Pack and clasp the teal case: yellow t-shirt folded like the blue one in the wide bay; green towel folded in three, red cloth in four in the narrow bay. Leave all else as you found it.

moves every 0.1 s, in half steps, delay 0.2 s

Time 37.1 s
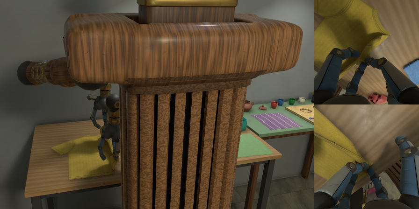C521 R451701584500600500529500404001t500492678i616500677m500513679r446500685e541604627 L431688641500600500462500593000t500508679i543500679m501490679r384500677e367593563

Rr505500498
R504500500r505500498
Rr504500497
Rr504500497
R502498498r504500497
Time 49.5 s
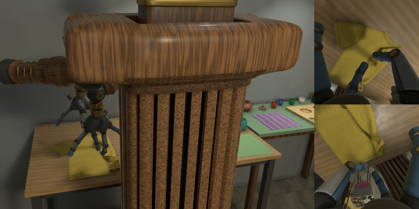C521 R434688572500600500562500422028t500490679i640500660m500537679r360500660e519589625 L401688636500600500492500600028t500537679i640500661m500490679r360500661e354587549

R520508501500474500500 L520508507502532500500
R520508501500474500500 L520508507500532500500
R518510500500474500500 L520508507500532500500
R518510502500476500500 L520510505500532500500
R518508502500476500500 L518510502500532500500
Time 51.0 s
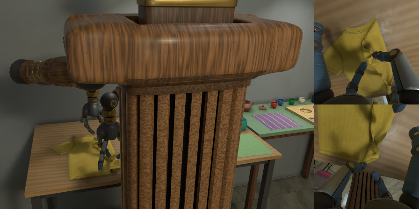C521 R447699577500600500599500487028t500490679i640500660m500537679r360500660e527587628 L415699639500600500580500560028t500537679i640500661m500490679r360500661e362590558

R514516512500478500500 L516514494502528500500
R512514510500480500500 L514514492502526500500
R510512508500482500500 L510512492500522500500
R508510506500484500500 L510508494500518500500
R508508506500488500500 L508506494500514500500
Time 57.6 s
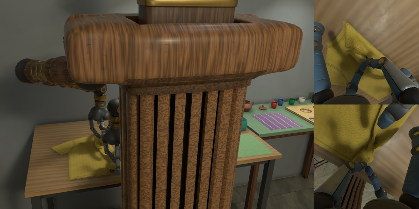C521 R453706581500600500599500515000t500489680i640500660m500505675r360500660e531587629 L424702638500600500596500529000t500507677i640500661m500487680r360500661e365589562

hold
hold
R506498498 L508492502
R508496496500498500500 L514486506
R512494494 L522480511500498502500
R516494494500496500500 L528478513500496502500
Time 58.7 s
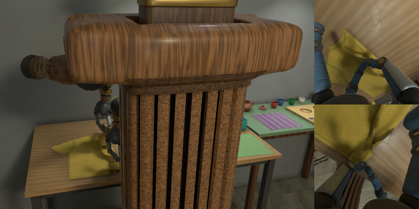C521 R459705579500600500598500519000t500489680i640500660m500505675r360500660e534585631 L435694643500600500595500532000t500507677i640500661m500487680r360500661e371587569

R522500495500496500500 L546496517502496500500e535510527
R522502495500496500500 L546502517502496500500
R524502495500494500500 L546506517500494500500
R524504495 L548510517500494500500
R522506495500496500500 L548514515502496500500
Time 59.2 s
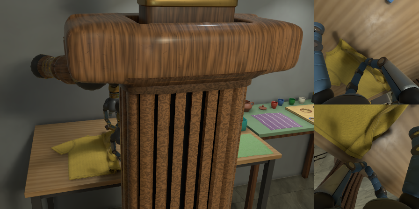C521 R464705578500600500597500523000t500489680i640500660m500505675r360500660e538584632 L445693648500600500593500536000t500507677i640500661m500487680r360500661e380588576

R522508495500494500500 L546518515502496500500
R522506495500494500500 L546518515500494500500
R520506497500496500500 L546518515500494500500
R520508499500496500500 L544520515502496500500
R520510497 L540522515502496500500
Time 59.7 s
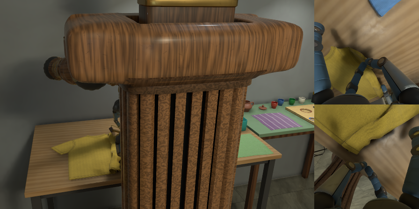C521 R470707577500600500596500528000t500489680i640500660m500505675r360500660e541585632 L458698654500600499591500541000t500507677i640500661m500487680r360500661e392593583

R520510497 L540524513
R518510496 L540526513502498500500
R516510496 L536526511502498500500
R514510498 L530524509500498500500
R512510500 L524520509500498500500
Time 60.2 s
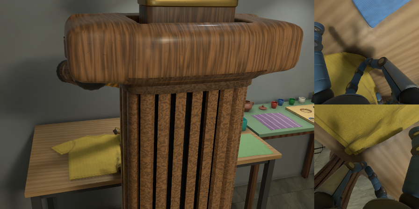C521 R475710577500600500596500529000t500489680i640500660m500505675r360500660e545586633 L469705658500600500590500544000t500507677i640500661m500487680r360500661e403598587

R510508498 L518516504502498500500
R506504498 L514512502
R502502498
R500500498
hold
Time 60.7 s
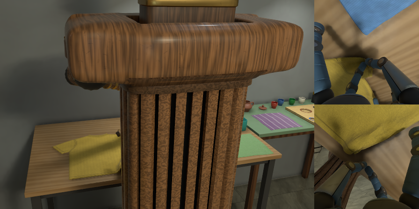C521 R478712577500600500596500529000t500489680i640500660m500505675r360500660e546588633 L474711660500600500589500545000t500507677i640500661m500487680r360500661e409600589

L500498498
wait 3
R498500498
L498498498
hold
hold
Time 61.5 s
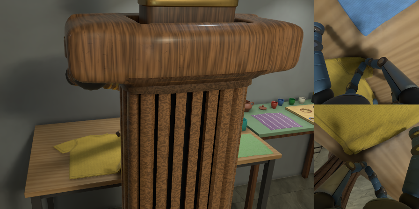C521 R477712577500600500596500529000t500489680i640500660m500505675r360500660e546588633 L474711660500600500589500545000t500507677i640500661m500487680r360500661e409600589

hold
Rm500507501
hold
Rm500507501
Rm500507501
Rm500507501
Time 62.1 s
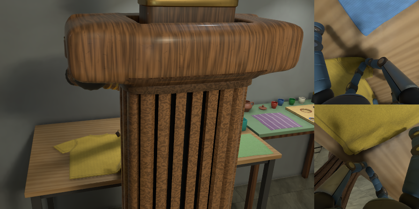C521 R477712577500600500596500529002t500490679i640500660m500511676r360500660e546588633 L474711660500600500589500545000t500507677i640500661m500487680r360500661e409600589

Rm500507501
Rm500507500
Rm500507500
Rm500507500
Rm500507500
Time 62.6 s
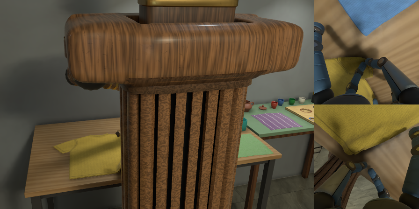C521 R477712577500600500596500529012t500490679i640500660m500521676r360500660e546588633 L474711660500600500589500545000t500507677i640500661m500487680r360500661e409600589

Rm500507500
Rm500508500
R500496498m500509501
R496490496m500510501
R490482496m500511502
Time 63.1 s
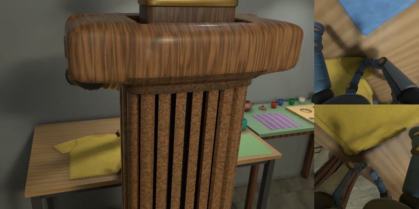C521 R477712577500600500596500529023t500490679i640500660m500532676r360500660e546588633 L474711660500600500589500545000t500507677i640500661m500487680r360500661e409600589

R484476496m500511502
R478470495m500511502
R474470495m500511501
R474474493m500511500
R472482493m500511500
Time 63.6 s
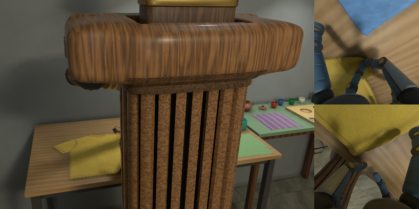C521 R472705576500600500596500529039t500490679i640500660m500548679r360500660e543584633 L474711660500600500589500545000t500507677i640500661m500487680r360500661e409600589

R470488493m500509500
R470494493
R468498491
R466502491m500501500
R466506491
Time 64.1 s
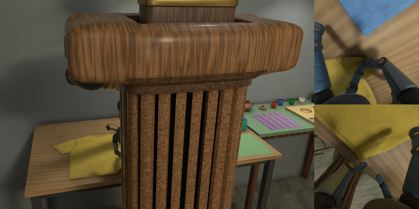C521 R464703575500600500596500529050t500490679i640500660m500559679r360500660e536583631 L474711660500600500589500545000t500507677i640500661m500487680r360500661e409600589

R468510491
R468512491
R474512493
R482510494
R490504496
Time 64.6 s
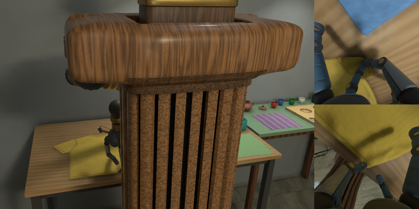C521 R455706573501600500596499529051t500490679i640500660m500560679r360500660e528587628 L474711660500600500589500545000t500507677i640500661m500487680r360500661e409600589

R498500498
hold
hold
R502502498
R502506498
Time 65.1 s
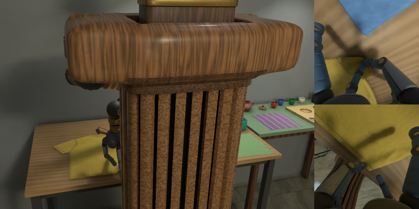C521 R454706572500600500596500529051t500490679i640500660m500560679r360500660e527587628 L474711660500600500589500545000t500507677i640500661m500487680r360500661e409600589

R504510498
R506512498
R504514500
R504516500
R504516498
